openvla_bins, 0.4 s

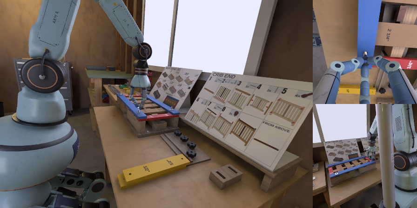R -83 4 701, -8 96 27, 100 7 4, 10, tips 0 -12 147, 12 7 147, -12 6 147. Base. Camera 340, 8 -96 -28

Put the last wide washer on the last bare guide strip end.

126 129 132 128 128 128 0 128 128 128 128 128 128 128 128 128 128 128 128
